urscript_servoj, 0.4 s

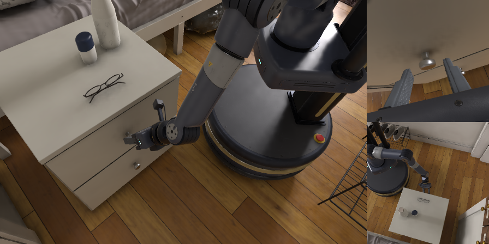R joints -45 81 67 -77 43 -17, 565 296 109, 65 -29 -70, -67 -66 -35, 50. Torso joints 249. Camera 450 679 784, -5 -56 -83, -100 -1 7
servoj([-0.7850, 1.4210, 1.1616, -1.3417, 0.7464, -0.3022])
rq_move(139)
set_torso([0.249])

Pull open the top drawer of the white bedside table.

servoj([-0.7514, 1.4756, 1.0949, -1.3572, 0.7290, -0.3188])
